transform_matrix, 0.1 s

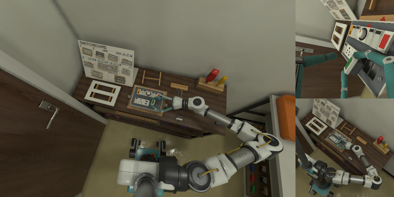R 463 -11 121, 12 91 -38, -26 -34 -90, 45, tips 0 -27 200, 26 14 200, -26 14 200. Base. Camera 160 -4 954, 36 4 -93, 9 -100 -1
matrix: 0.956 -0.265 0.123 0.463 -0.213 -0.343 0.915 -0.011 -0.200 -0.901 -0.384 0.121; gripper: 0.045; thumb: 0.000 -0.027 0.200; index: 0.026 0.014 0.200; middle: -0.026 0.014 0.200
base: 0.000 0.000 0.000

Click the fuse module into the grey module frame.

matrix: 0.988 -0.052 0.145 0.464 -0.154 -0.275 0.949 0.010 -0.009 -0.960 -0.279 0.108; gripper: 0.030; thumb: 0.000 -0.028 0.199; index: 0.006 0.012 0.195; middle: -0.006 0.011 0.196
